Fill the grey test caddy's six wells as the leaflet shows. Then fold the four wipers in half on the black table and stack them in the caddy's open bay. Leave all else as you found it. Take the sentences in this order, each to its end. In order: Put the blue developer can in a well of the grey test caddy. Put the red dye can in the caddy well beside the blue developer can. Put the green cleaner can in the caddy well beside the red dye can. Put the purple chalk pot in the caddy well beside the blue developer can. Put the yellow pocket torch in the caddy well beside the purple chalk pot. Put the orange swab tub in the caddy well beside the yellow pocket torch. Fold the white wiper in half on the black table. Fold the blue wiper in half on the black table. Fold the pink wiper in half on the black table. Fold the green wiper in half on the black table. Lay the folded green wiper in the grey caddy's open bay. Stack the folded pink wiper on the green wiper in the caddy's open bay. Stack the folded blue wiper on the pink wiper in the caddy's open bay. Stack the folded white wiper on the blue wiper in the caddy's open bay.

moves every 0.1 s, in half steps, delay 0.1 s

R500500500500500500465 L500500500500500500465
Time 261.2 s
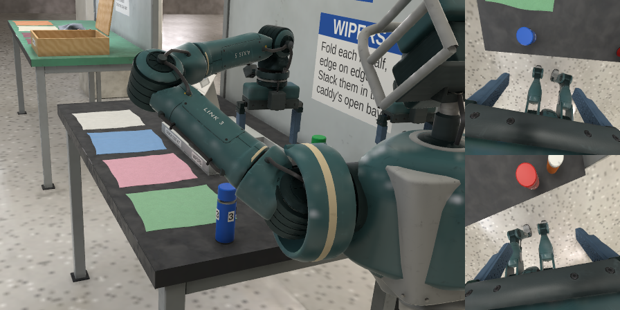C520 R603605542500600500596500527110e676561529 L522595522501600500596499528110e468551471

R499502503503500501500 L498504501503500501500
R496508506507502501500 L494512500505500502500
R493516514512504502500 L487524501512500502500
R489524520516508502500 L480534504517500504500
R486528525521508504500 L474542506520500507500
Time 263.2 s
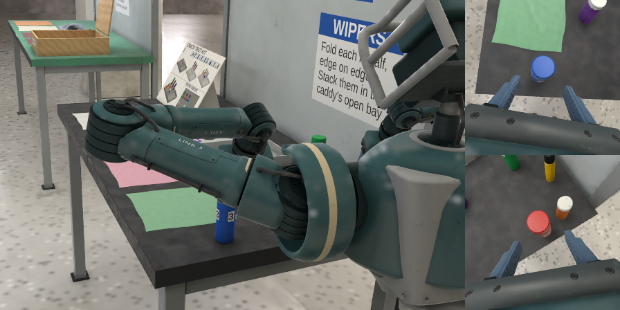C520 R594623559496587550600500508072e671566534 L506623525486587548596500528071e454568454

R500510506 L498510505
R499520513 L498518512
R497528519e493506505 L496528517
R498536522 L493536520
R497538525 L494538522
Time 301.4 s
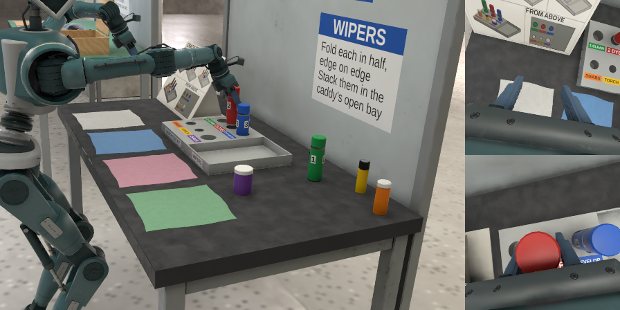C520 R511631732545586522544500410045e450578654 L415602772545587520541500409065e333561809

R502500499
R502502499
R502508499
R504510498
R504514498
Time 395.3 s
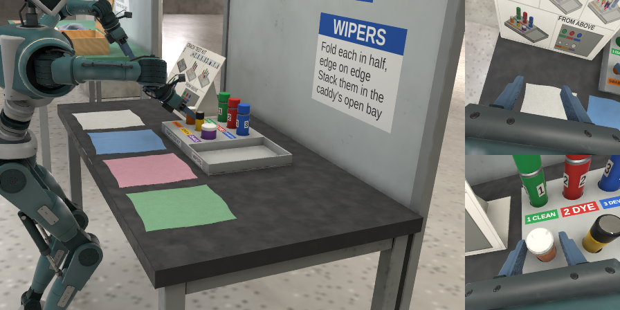C520 R469643736568565534545500411056e443583647 L403602796545587521543500410065e320562832

R464452485494500511500
R467456494493500514500
R473462502490500519500
R479470513487502527500
R486474519484502530500
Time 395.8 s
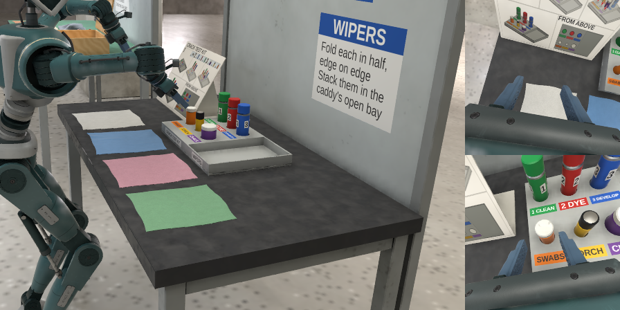C520 R461632734560574530545500411056e442575646 L403602796545587521543500410065e320562832

R488476524485502532500
R490476528487502531500
R492478527486502529500
R492478527486500529500
R491478525486500529500
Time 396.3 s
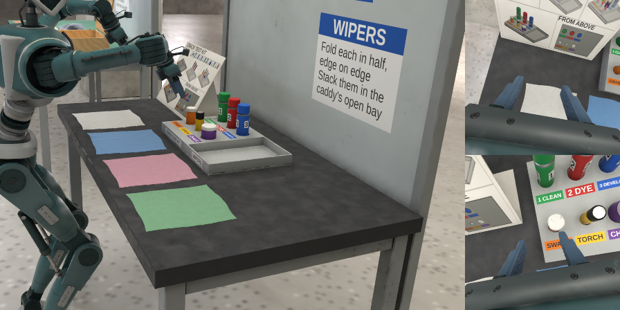C520 R458625741534593516543500410056e442569659 L403602796545587521543500410065e320562832

R492478523487502527500
R494484517491502521500
R496490510494500513500
R497496503
hold
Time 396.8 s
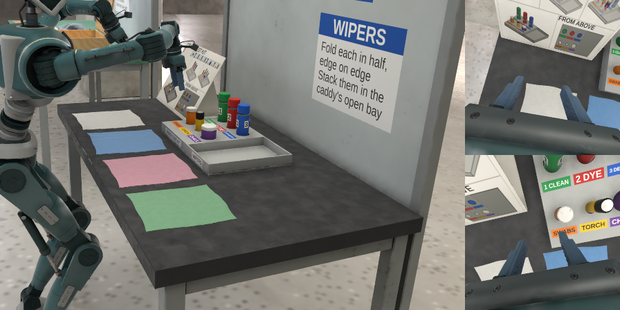C520 R456620746516598507542500409056e440569667 L403602796545587521543500410065e320562832

hold
hold
B498501500
B494506500
B487513499
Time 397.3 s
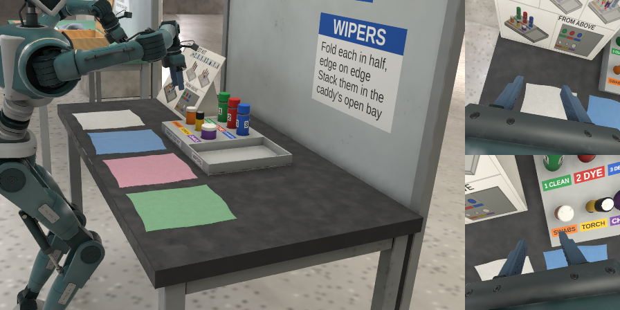C520 R455621746516598508542500409056e439569668 L402602796545587521543500410065e319562832

B480519498
B474525498
R498498501 B470529498
B467532498
B465534498
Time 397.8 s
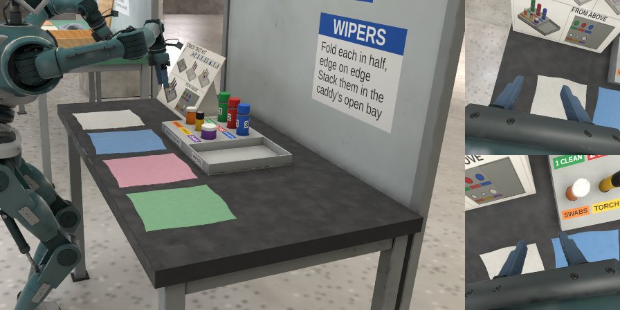C520 R437620752516598507541500409056e420569673 L384602802545587521542500409065e301562838

B465535497
B466533497
B468531498
B472527498
B477522498
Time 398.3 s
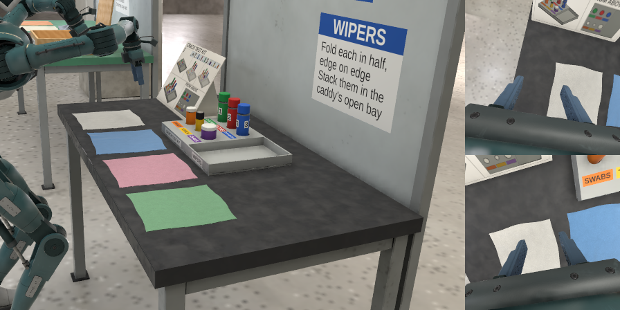C520 R415620759516598507541500409056e400569679 L362602809546587520541500409065e282562846

B483516499
B490510500
hold
hold
hold
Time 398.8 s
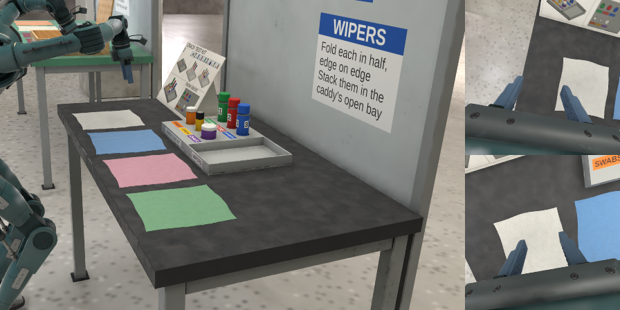C520 R407620761516598507540500409056e390569683 L354602812546587520541500409065e272562849

hold
hold
hold
hold
R499504503500500500494 L501506491499500503484
R499508507 L501514480498500505500
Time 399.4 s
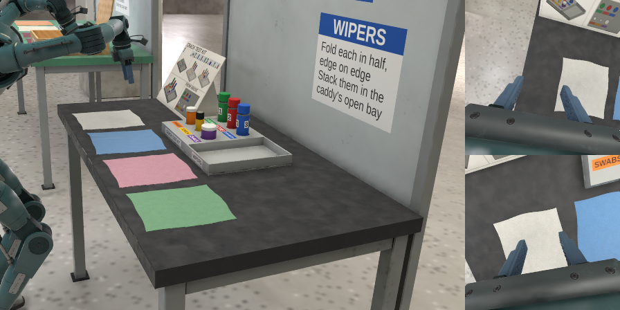C520 R407620761516598507540500409056e390569683 L355602812546587520541500409065e273562849

R501514513499500503500 L504524466496500510500
R501520519 L503532455493500516500
R500524522498500505500 L505538448492500516500
R498524522 L503540443492500518500
R498524522499498503500 L504540440492500518500
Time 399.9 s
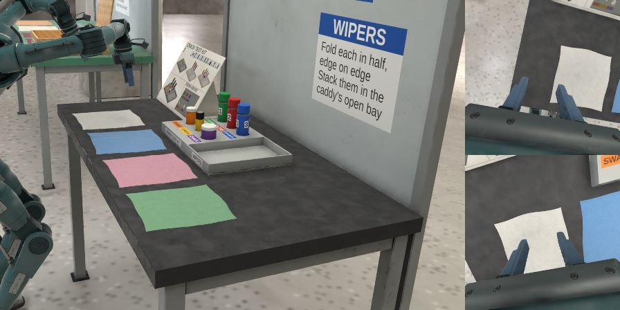C520 R407625766513599506540500408050e390572689 L355610801534593515541500409049e286558846

R498524522499498503500 L504540440490500519500e561488475
R499524524498500505500 L505540442490500519500
R499524524498500505500 L505540442490500519500
R499524524 L505542442490500517500
R500524522499498503500 L505542442492500516500
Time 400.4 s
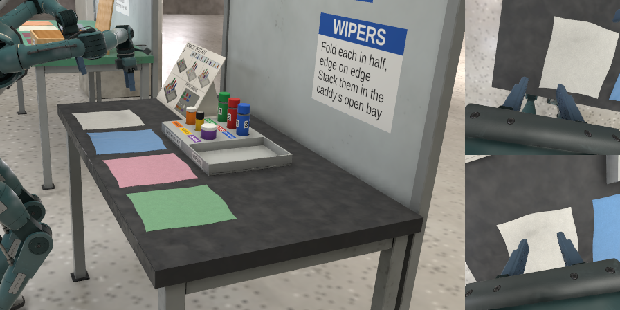C520 R407632772510599504541500409050e388576696 L356621785517598508541500409049e303557839

R500524522500500504500 L506542446493500516500
R499526520500500504500 L509544449493500514500
R499526518499500503500 L511546452494500511500
R499528513 L513548454e549516467
R499530509 L517550456497500503500e548518463
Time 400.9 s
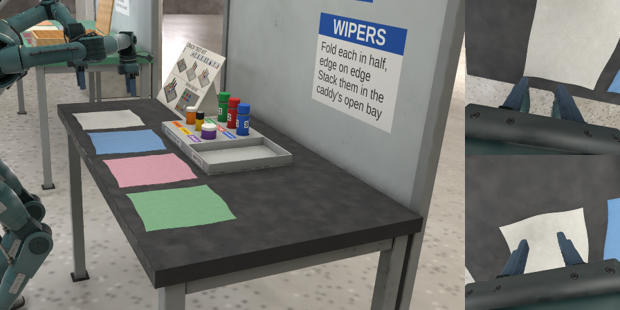C520 R407639777507600503541500409050e386580703 L358633770504600502542500409049e318562830

R502532504500500500500 L519552458497500503500
R501532502 L518548460498500505500
R500528500 L515542464
R499520498 L511532474499500503500
R500514500 L506522483
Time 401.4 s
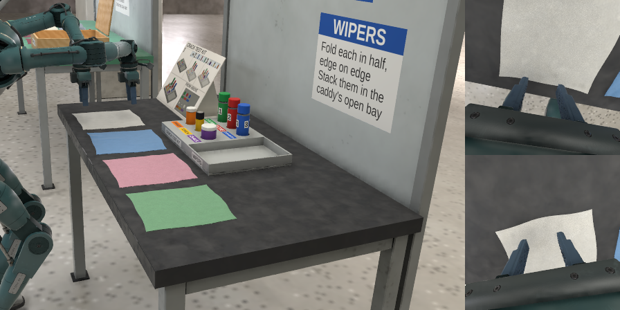C520 R407647778507600503541500409050e386584703 L363646759500600501542501409049e329569822

L503510492
R500502500
L500500500
hold
hold
R500504500 L500506500
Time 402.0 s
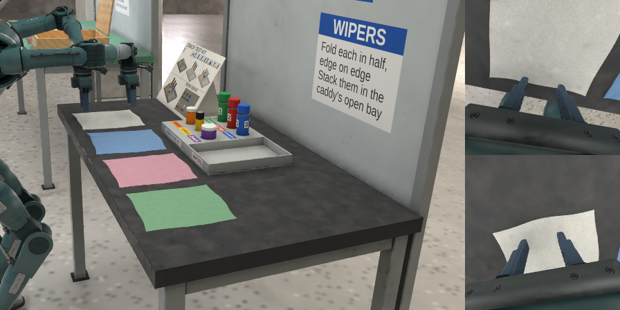C520 R407648778507600503541500409050e386585703 L363648758500600500542500409049e330570821

R500512500 L500512500
R500522500 L500520500
R500528500 L501526502
R500534500 L500532500
R500536500 L500534500
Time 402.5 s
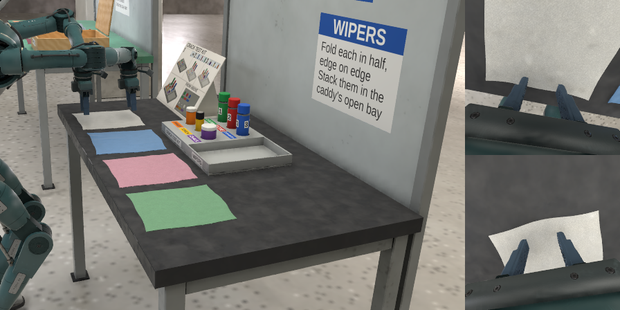C520 R407653778506600503541500409050e386587704 L363653758500600500542500409049e330572821

R500534500 L500532500
R500530500 L500528500
R503522501 L500524500
R502516499 L500516500
hold
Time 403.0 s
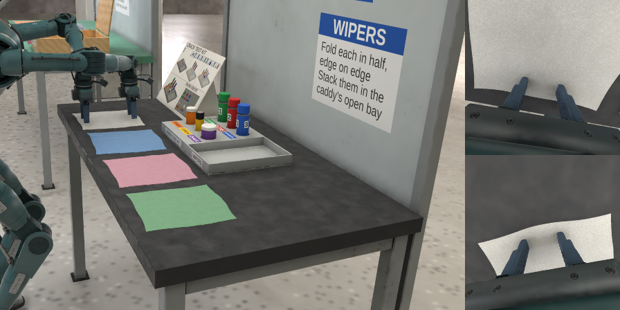C520 R407661778507600503542500409050e386592705 L363661758500600500542500409049e332577820

R500502500
hold
hold
R500502500
R500504500500500500495 L501504502500500500496
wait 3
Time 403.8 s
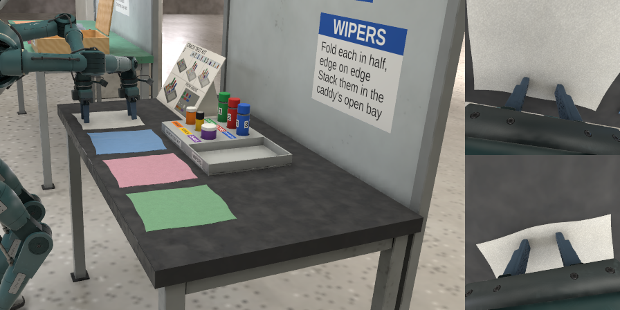C520 R407661778507600503542500409045e386592705 L363661758500600500542500409046e332577820

R500504500501500502495 L501504502501500502495
hold
hold
L499504503
R501504502500500500495 L499504503502500499495
